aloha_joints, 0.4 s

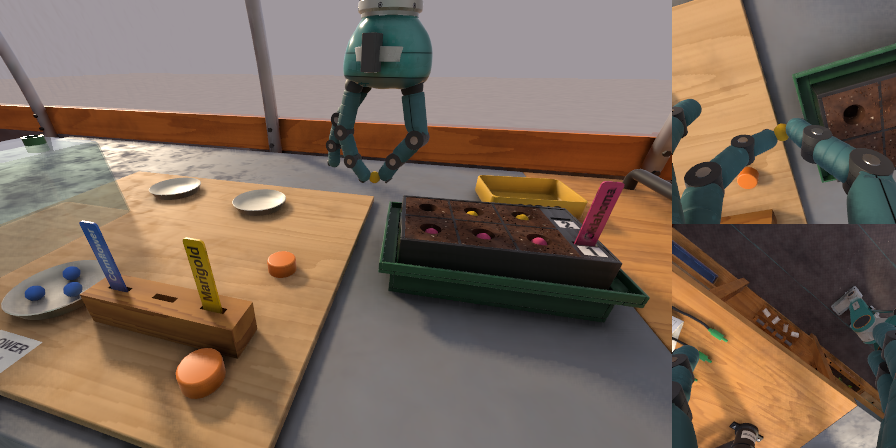R joints -49 68 86 126 -76 109 53, 166 -523 224, 0 0 -100, -71 70 0, 126, tips 0 -75 146, 12 74 147, -12 74 147. L joints 104 46 -82 86 -86 82 -42, 534 89 96, 0 1 -100, -24 -97 -1, 34, tips 0 10 145, 12 -69 147, -12 -12 147. Torso joints 441. Base. Head 18 29. Camera 191 28 207, 83 27 -48, 31 -95 0
[1.821, 0.798, -1.427, 1.503, -1.497, 1.437, -0.729, 0.27, 0.000, 0.010, 0.145, 0.012, -0.069, 0.147, -0.012, -0.012, 0.147, -0.862, 1.193, 1.505, 2.198, -1.328, 1.898, 0.919, 1.00, 0.000, -0.075, 0.146, 0.012, 0.074, 0.147, -0.012, 0.074, 0.147, 0.441, 0.000, 0.000, 0.000, 0.318, 0.498]

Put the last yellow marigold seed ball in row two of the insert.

[1.847, 0.659, -1.426, 1.445, -1.503, 1.434, -0.446, 0.15, 0.000, 0.007, 0.144, 0.012, -0.069, 0.146, -0.012, -0.007, 0.145, -0.862, 1.193, 1.506, 2.199, -1.327, 1.898, 0.920, 1.00, 0.000, -0.075, 0.146, 0.012, 0.074, 0.147, -0.012, 0.074, 0.147, 0.441, 0.000, 0.000, 0.000, 0.316, 0.497]
